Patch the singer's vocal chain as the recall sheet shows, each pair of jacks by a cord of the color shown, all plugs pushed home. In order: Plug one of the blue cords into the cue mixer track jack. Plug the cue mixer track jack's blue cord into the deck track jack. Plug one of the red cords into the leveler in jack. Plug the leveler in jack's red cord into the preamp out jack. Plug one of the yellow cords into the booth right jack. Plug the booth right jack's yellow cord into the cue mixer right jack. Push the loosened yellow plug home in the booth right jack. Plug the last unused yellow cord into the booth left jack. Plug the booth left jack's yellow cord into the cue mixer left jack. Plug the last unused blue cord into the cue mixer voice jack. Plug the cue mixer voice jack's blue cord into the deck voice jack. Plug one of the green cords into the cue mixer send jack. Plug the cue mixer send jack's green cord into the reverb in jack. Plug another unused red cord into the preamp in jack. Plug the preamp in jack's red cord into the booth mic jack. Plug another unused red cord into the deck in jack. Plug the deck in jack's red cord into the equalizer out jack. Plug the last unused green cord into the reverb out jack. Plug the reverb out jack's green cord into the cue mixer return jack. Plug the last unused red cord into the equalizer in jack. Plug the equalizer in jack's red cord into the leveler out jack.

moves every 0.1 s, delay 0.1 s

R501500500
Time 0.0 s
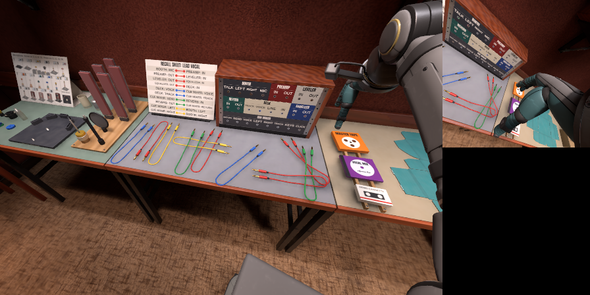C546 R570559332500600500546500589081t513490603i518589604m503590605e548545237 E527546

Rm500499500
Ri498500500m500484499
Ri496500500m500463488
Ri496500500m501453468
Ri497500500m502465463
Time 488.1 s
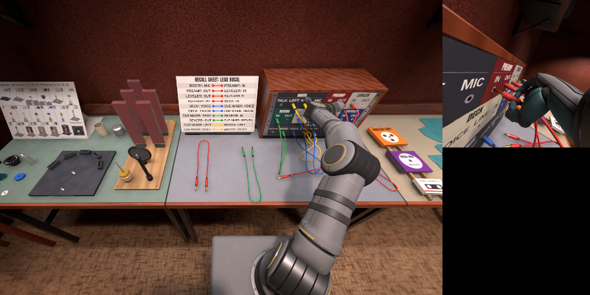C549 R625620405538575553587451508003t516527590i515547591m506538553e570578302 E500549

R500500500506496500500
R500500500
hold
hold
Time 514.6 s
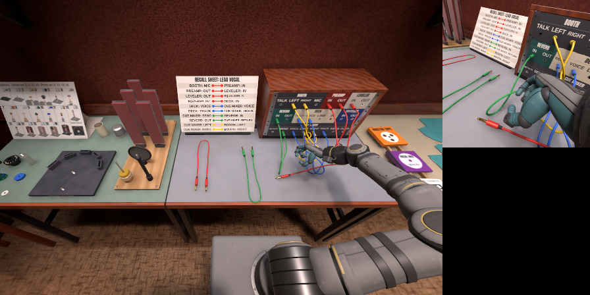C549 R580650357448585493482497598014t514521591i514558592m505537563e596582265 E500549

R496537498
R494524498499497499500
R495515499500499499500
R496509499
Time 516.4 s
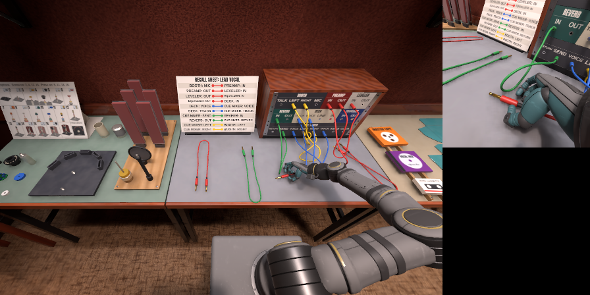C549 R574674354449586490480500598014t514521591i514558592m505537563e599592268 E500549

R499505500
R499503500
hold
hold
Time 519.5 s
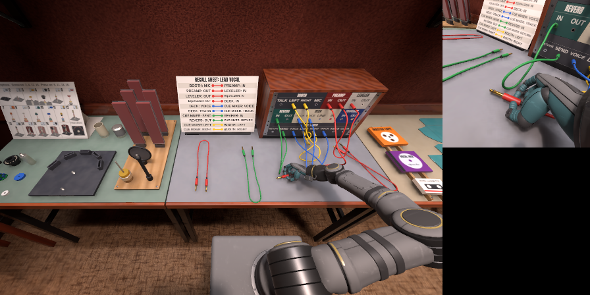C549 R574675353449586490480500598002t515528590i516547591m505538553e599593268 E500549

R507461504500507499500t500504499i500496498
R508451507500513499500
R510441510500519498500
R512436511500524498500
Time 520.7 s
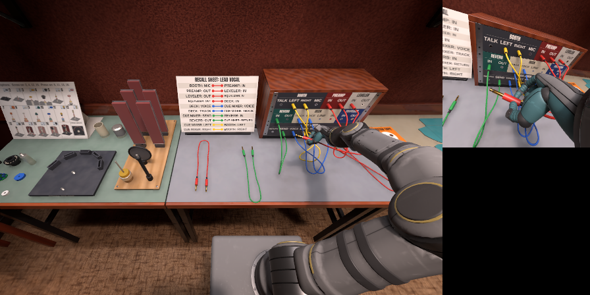C549 R584620363462589525556501583003t515528590i516547591m505538553e566551261 E500549

R515440518499535498500t501509496
R521445523499535498500i500493495
R531460532498535499500i500492495
R540479541498536498500t502510495i500491494
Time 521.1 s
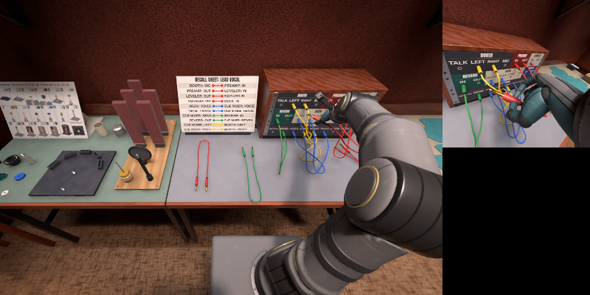C549 R590601370475590535583501556002t515528590i517547591m505538553e550546265 E500549

R545499547498535498500i501491495e536528554
R544515549498533498500t502511495i502490495
R537531547498530499500
R529542544498526499500
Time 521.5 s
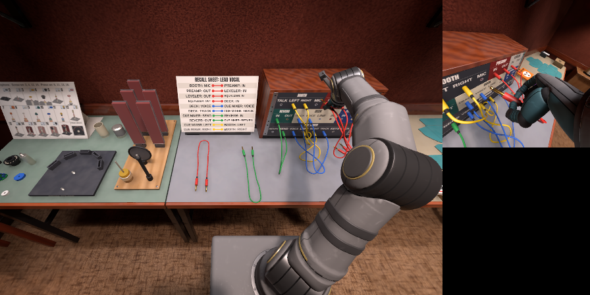C549 R604600384491592539598501521002t515528590i516547591m505538553e559553280 E500549

R518549537498521499500
R509550530499514499500
R503542523500508500500
R501530517500504500500
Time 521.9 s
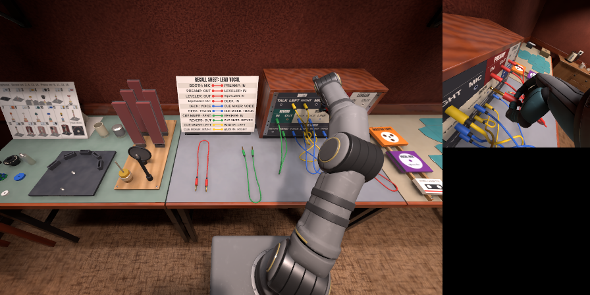C549 R610614396500592538600500499002t515528590i516547591m505538553e563568299 E500549

R500518513t501508497i501493497
R500509510t501505498i501496498
R500504507
R500501504
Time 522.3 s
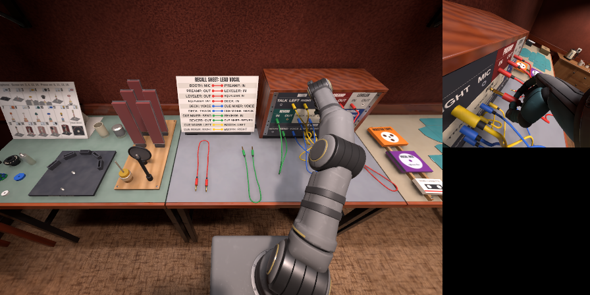C549 R610621400501592538600500497003t515528590i516547592m505538553e562576305 E500549

R500500502i501495497
hold
R500500501
hold
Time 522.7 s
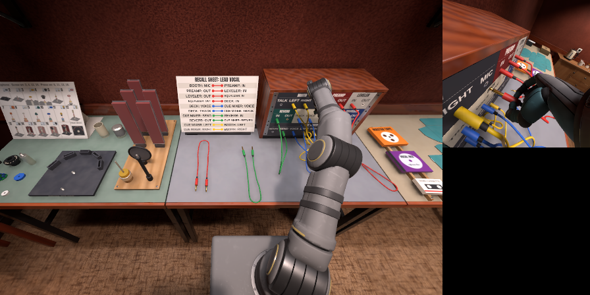C549 R610621401501592538600500497003t515527590i516547592m505538553e562577306 E500549

hold
hold
hold
R500500500502500500500
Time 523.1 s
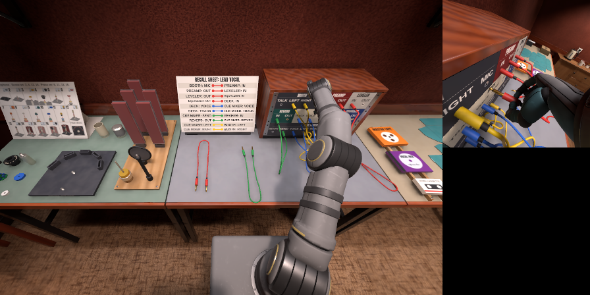C549 R610621401501592538600500497003t515527590i516547592m505538553e562578306 E500549

R500500501504501500500
R501500501505502500500
R501500501505502500500
R501499502504502500500
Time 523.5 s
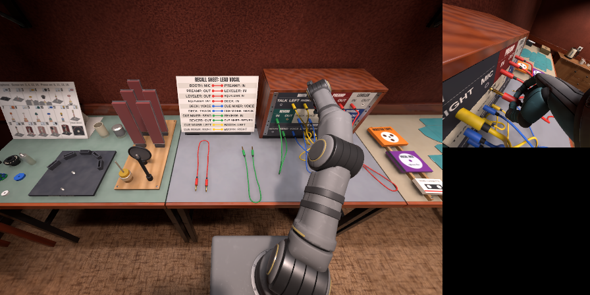C549 R610621402502591542600500495003t515527590i516547592m505538553e562577305 E500549

R500499504
R500499505
R500500506
R500500506
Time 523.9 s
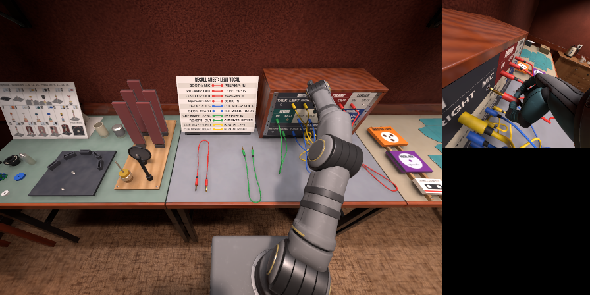C549 R611621403502590544600500494003t515527590i516547592m505538553e562577306 E500549

R500500505
R500499503503500500500
R500499502506500500500
R500498501510500500500
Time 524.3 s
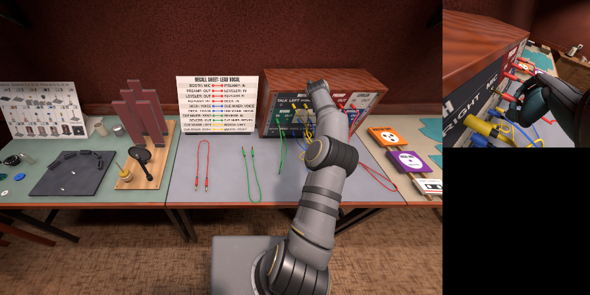C549 R610621405502589546600500494003t515527590i516547592m505538553e562579307 E500549

R500498501513500500500
R500498500512500500500
R500499500510500500500
R500499500506500500500
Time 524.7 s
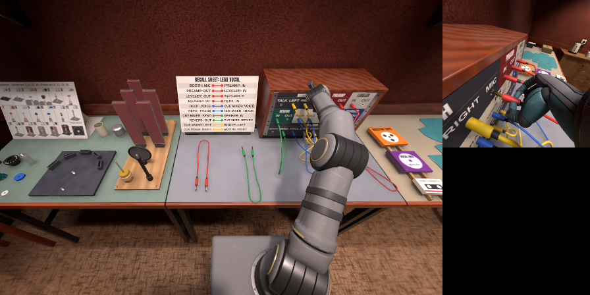C549 R610620406502582557600501494003t515527590i516547592m505538553e562574304 E500549

hold
hold
hold
R500499501
R500499503
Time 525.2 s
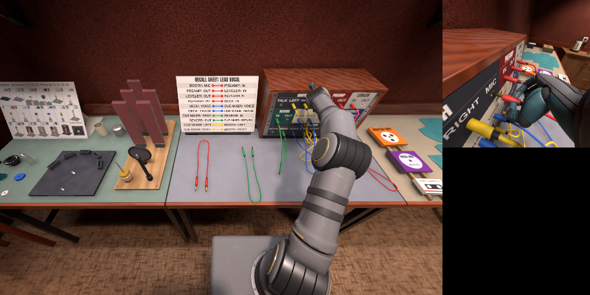C549 R610620406503580560600501494003t515527590i516547592m505538553e562572302 E500549

R500500506
R500500508
R500500509501500500500
R500499509
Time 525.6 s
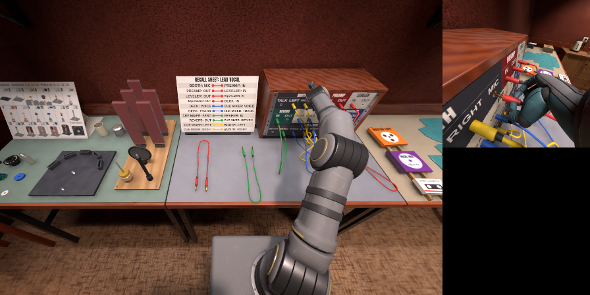C549 R611620407503580560600501494003t515527590i516547592m505538553e562573304 E500549

R500500508t502506498i501494497
R500500507t502508497i501493496
R500500505t502509496i501492495
Rt503510496i502491495
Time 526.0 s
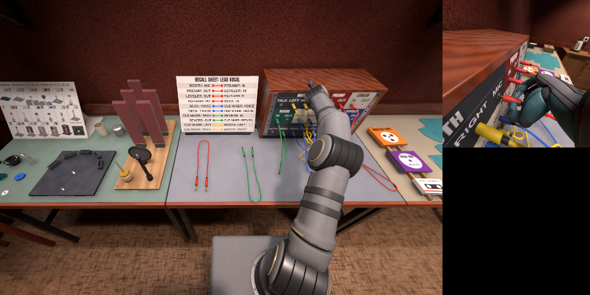C549 R611620410503580560600501494003t514528590i516547591m505538553e562576306 E500549

Rt503511495i502490494
Ri501489494
Ri498489493
Rt504512495
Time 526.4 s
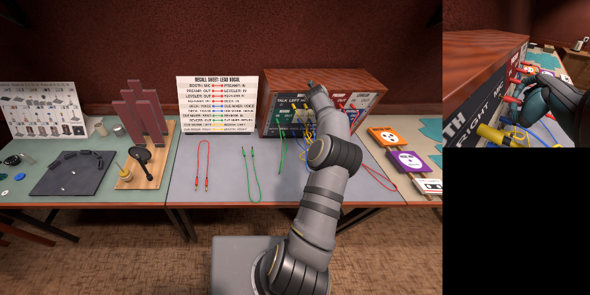C549 R611620410503580561600501494003t513528590i517547592m505538553e562576306 E500549

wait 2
Rt502506498i500494497
Rt499500500i500499500
Rt500499500i500501500
Rt501498500i501502500
Rt501498500i500503500
Rt501497500i500503500
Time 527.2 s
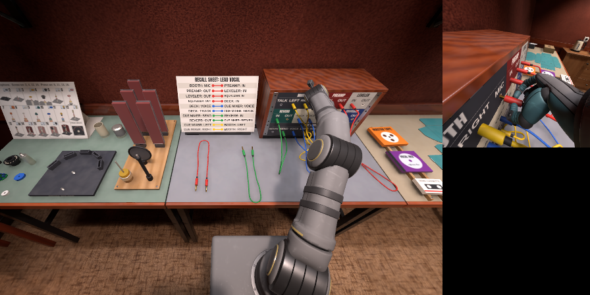C549 R611620410503580561600501494005t513526590i517549592m505538553e562577306 E500549

Rt500493501i499508500m500499503
Rt501496500i499507500m500500505
Rt501499500i498505500m500500505
Rm500500505
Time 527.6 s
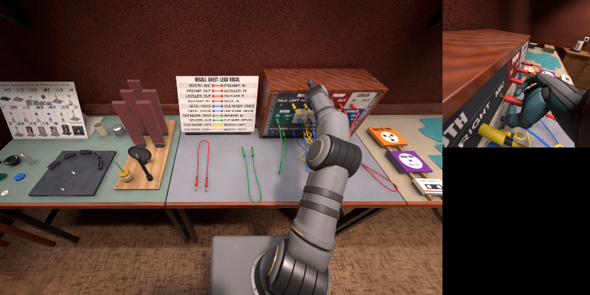C549 R610620410503580560600501494014t513520591i516556592m505537556e562577306 E500549

Rm500499504
Rm500500502
Rm500500503
Rm500500503
R500500498m499500504
R500501495m499500504
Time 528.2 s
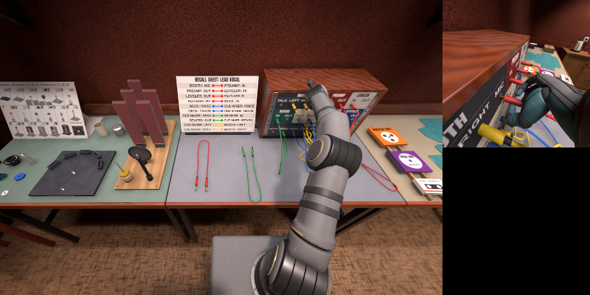C549 R611620410503580560600501494013t514521591i514557592m506536560e562577306 E500549

R500501491m499501504
R500500487m500501503e503486488
R500500486e503485488
R500500488
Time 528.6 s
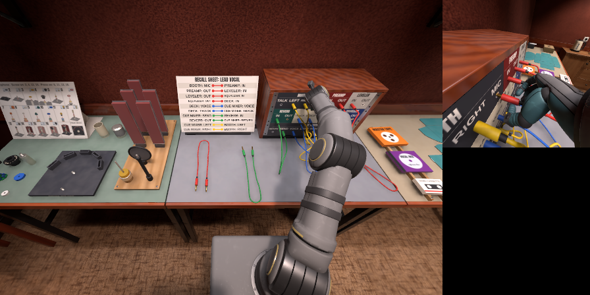C549 R610620407503580560600501494013t514522591i514557592m505537564e562574304 E500549

R500500492
R500500495m500500499
hold
hold
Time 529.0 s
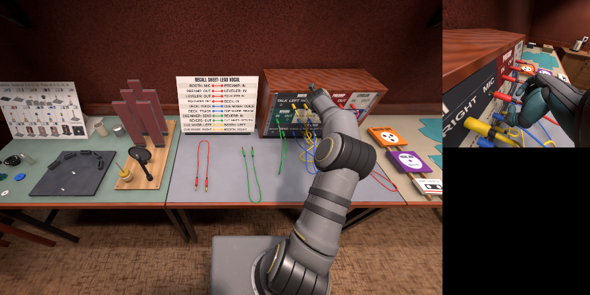C549 R610620404503580560600501494013t514522591i514557592m505537565e562570301 E500549

Rm500500498
hold
hold
Rt501505500i501494500m500499499
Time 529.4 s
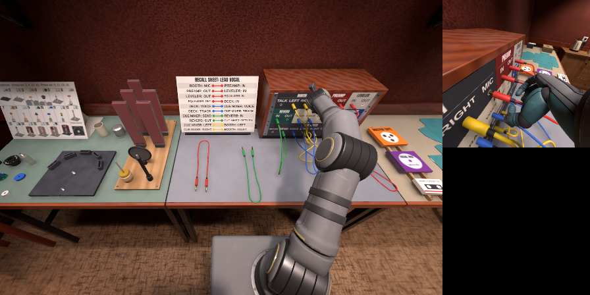C549 R610620404503580560600501494013t514522591i514557592m505537563e562570301 E500549

hold
R500500500i500494500
Ri500494500
Rt500501500i500494500
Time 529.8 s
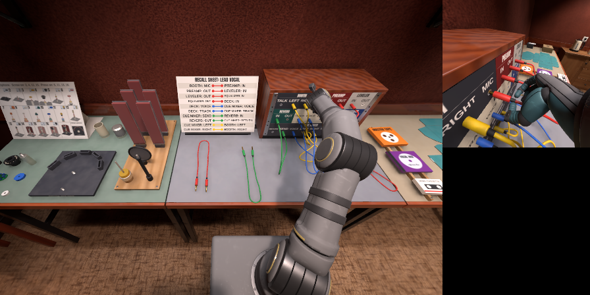C549 R610620404503580560600501494006t515526591i515552592m505536562e562570301 E500549

Rt500502500i501494500
Rt500503500i501494499
Rt500504500i501494499
Rt500504500i501495498
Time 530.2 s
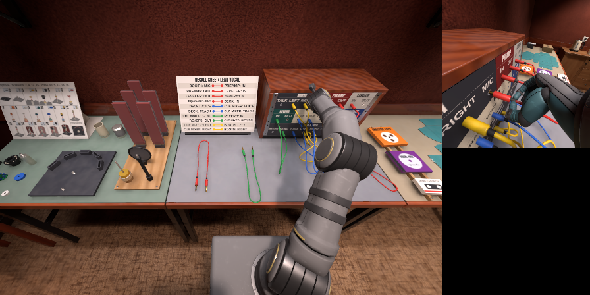C549 R610620404503580560600501494000t515528591i516545592m505536562e562570301 E500549

Rt500504500i501495498
Rt500505500
Rt500503498i501496497
Rt501510494i502490492m500500498
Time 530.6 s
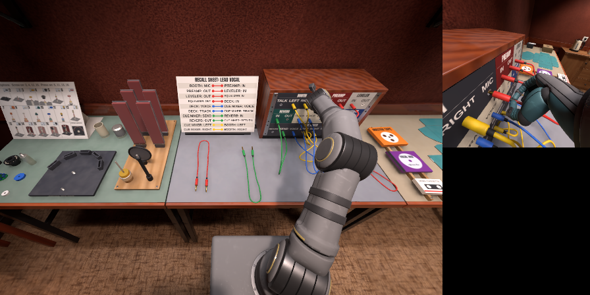C549 R610620404503580560600501494000t515530591i516544593m505536562e562570301 E500549

Rt502515490i503484488m500500497
Rt502517489i503484487
Rt502516490i504485488m500500497
Rt502515491i503487490
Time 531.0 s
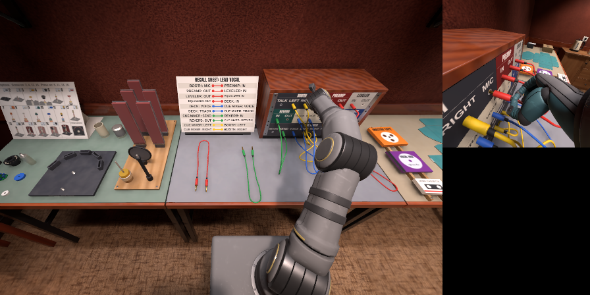C549 R610620404502580560600501494000t515533589i517539590m505536559e562570301 E500549

Rt502515492m500500497
hold
Rt503516491m500500497
Ri503487489
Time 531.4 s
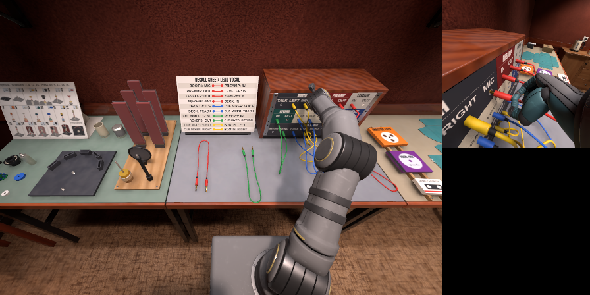C549 R610620404503580560600501494000t514533590i517539591m505536556e562570301 E500549

Rm500500498
R501500500m500501498
R501500503
R501499506
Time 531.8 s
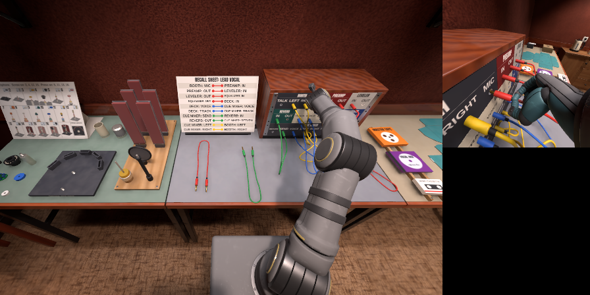C549 R610620404503580560600501494000t513533590i517539591m505537553e562571301 E500549

R501499510t503514492i503488490
R501499515t504515492i503487490
R501500518t504515491i503487489
R500501518
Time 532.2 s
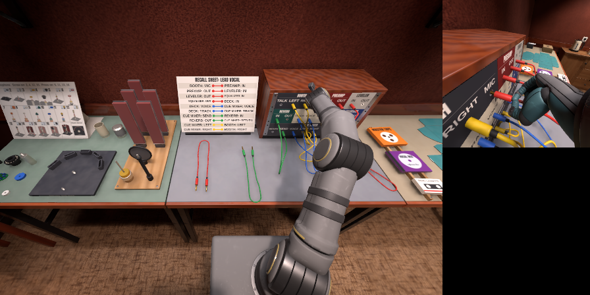C549 R611620406503580560600501494000t513533589i517539590m505537553e563572303 E500549

R501501514
R500500514
hold
R500500514
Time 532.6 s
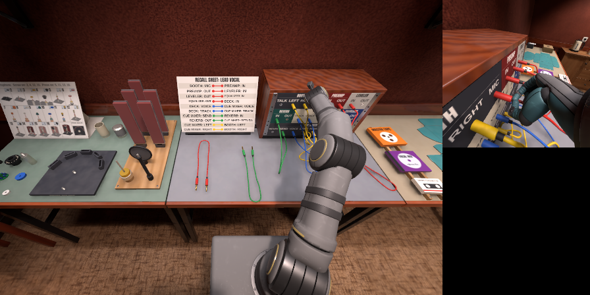C549 R611620409503580560600501494000t513533589i517539590m505537553e563576306 E500549

hold
hold
R502503504500500500500
hold
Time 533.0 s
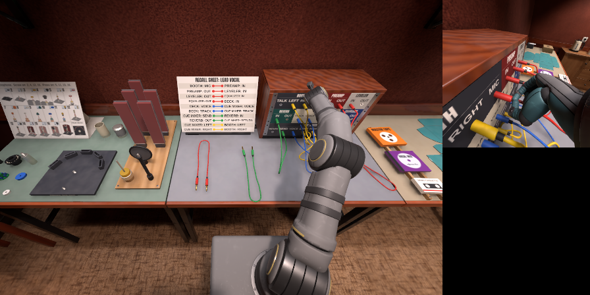C549 R611620409503580560600501494000t513533589i517539590m505537553e563576307 E500549

hold
R501502505
hold
R501502504
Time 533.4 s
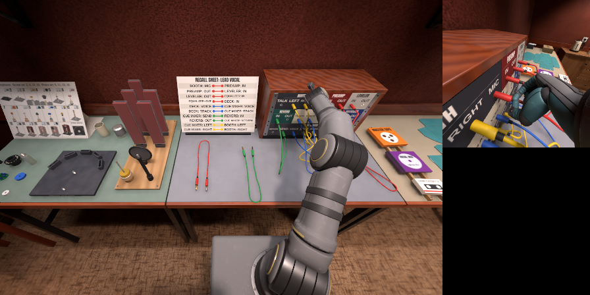C549 R611620408503580561600501494000t513533589i517539590m505537553e563574305 E500549

R500502504
R500502502
hold
R500501501
R499501500
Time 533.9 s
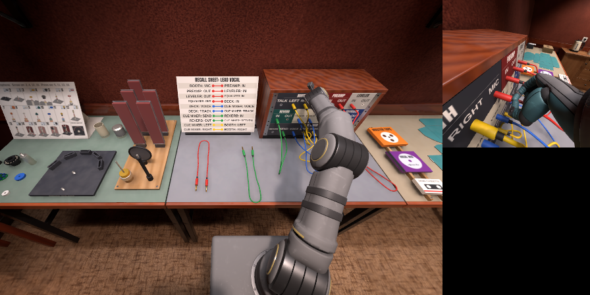C549 R610620407503580561600501494000t513533589i517539590m505537553e562574304 E500549

hold
hold
R500500499
hold
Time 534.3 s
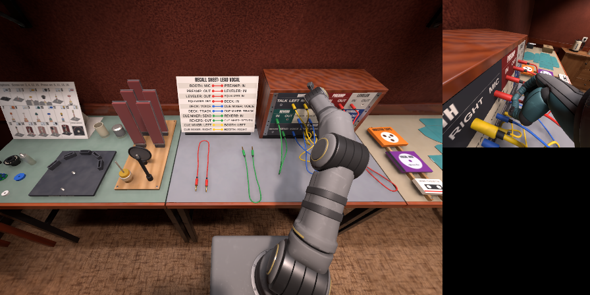C549 R610621407503580560600501494000t513533589i517539590m505537553e562573303 E500549

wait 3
Rt503513493i502489491m500500501
Rt502503498i500500497m500499503
Rt501492502i498513501m500499506
Rt501488502i498518501
R502500498t501486502i498519501
Rt500493500i498516501m500500502
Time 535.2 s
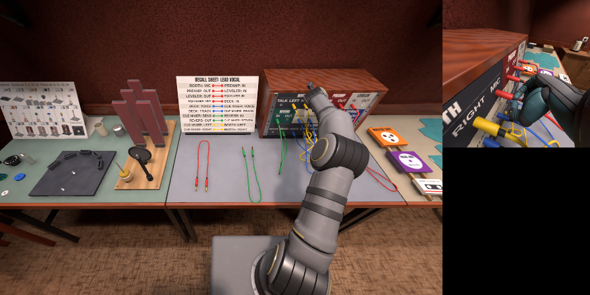C549 R610620407503580560600501494002t514528590i516547590m505536558e562573303 E500549

Ri499504500m500500504
Ri500499500m500500505
Ri500497500m500501504
Rm500501503
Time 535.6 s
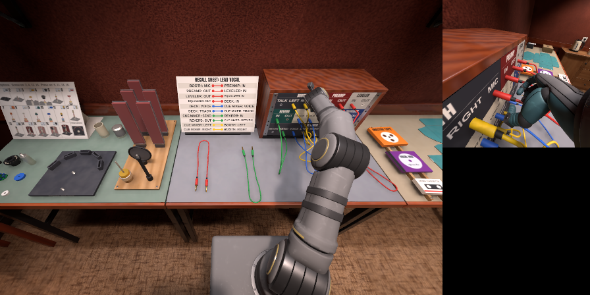C549 R610621407503580560600501494015t514521590i514560591m505536562e562573303 E500549

hold
hold
R500499500
R500497498
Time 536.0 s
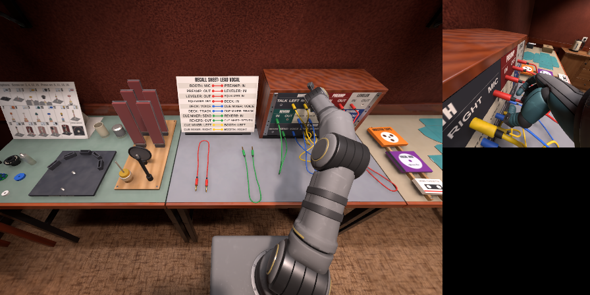C549 R610621407503580560600501494014t514521590i514558591m505536563e562573303 E500549

R500494495m500501501
R501489491
R500484484m500500499
R500478476i500499500
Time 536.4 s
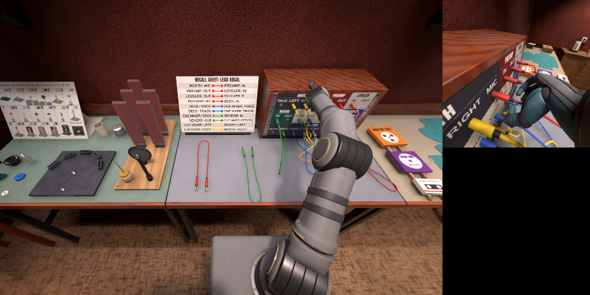C549 R610619405503580560600501494014t514521590i514558591m505537564e562571302 E500549

R499476466
R500475456
R499478449
R500480444
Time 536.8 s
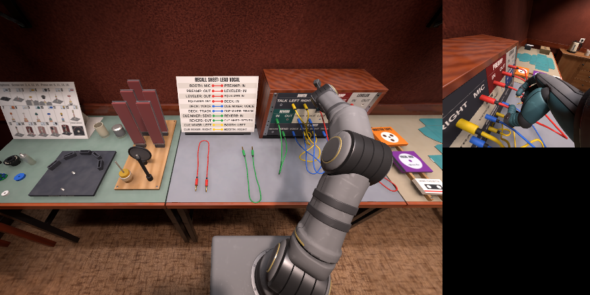C549 R610612396503580561600501494014t514521590i514558591m505537563e560562293 E500549

R500484446
R500487453
R500491463
R500493474
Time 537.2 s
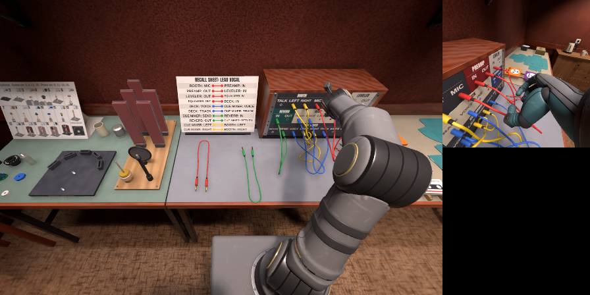C549 R610606378503579561600501494014t514521590i514557591m505537563e554551279 E500549

R501496484
R500498492
hold
hold
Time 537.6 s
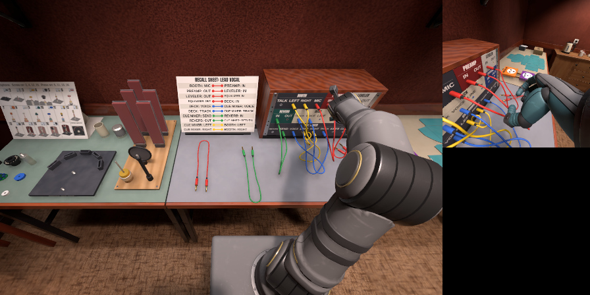C549 R610604371503580560600501494014t514521590i514557591m505537563e551548273 E500549

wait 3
R501500501
hold
hold
R500500501
hold
hold
B499498500
B499491500
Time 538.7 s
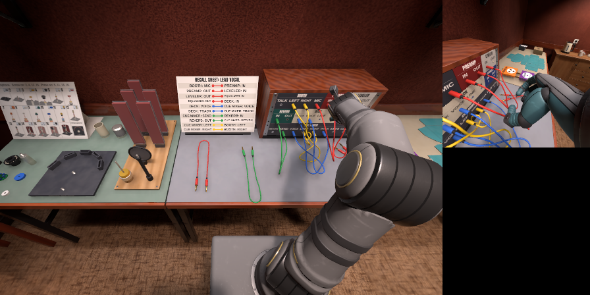C549 R610604371503580560600501494014t514521590i514557591m505537563e551548273 E500549

B499480500
B499469500
B499459500
B498450500
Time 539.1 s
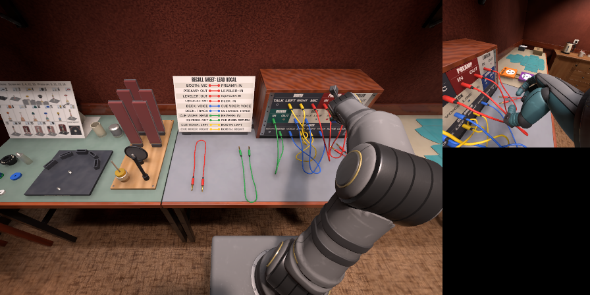C549 R610604371503580560600501494014t514521590i514557591m505537563e552548273 E500549

B498442500
B497436500
B498431500
B497428500
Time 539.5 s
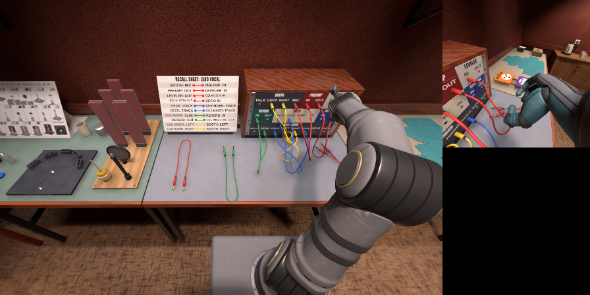C549 R610604371503580560600501494014t514521590i514557591m505537563e551548273 E500549

B497426501
B497426501
B498427500
B498431500
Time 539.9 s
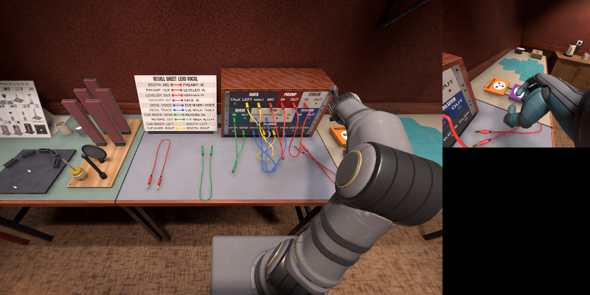C549 R610604371503580560600501494014t514521590i514557591m505537563e551548274 E500549

B497437500
B497443501
B498451500
B499460500
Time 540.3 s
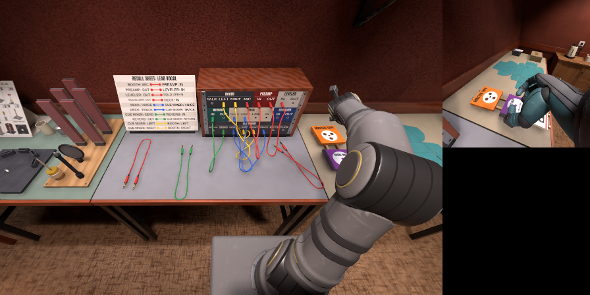C549 R610604371503580560600501494014t514521590i514557591m505537563e551548273 E500549

B499470500
B499481500
B500492500
hold
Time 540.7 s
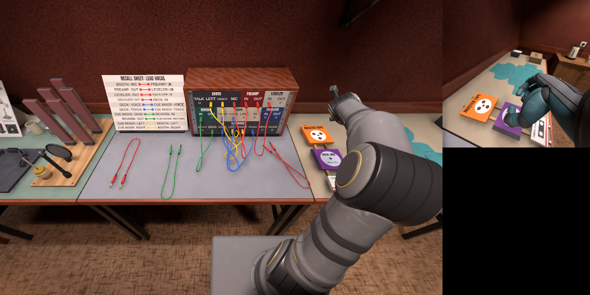C549 R609605371503580560600501494014t514521590i514557591m505537563e550548273 E500549

hold
hold
hold
R497504502500498500500
